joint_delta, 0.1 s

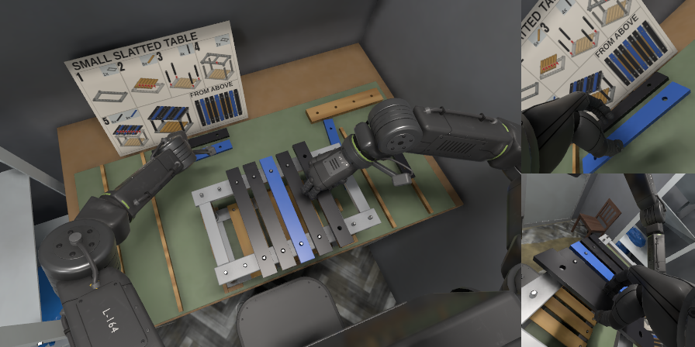R joints 57 56 -60 131 91 -69 -22, 358 -99 259, 0 -1 -100, -1 100 -1, 25, tips 12 20 105, 20 57 106, 6 57 105, -9 36 47, -18 35 43. L joints 75 26 -110 67 46 -40 73, 648 152 66, 0 0 -100, -100 -1 0, 35, tips 13 -16 105, 20 -63 106, 5 -64 106, -8 -33 55, -18 -33 50. Torso joints 851. Base. Camera 212 102 847, 35 -15 -92, -35 -94 2

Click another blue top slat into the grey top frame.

R499504501504501501500485t502522494i499489496m499490496r500500500l500500500 L500501500502499499501499t500500500m500500500r500500500l500500500 B500500500
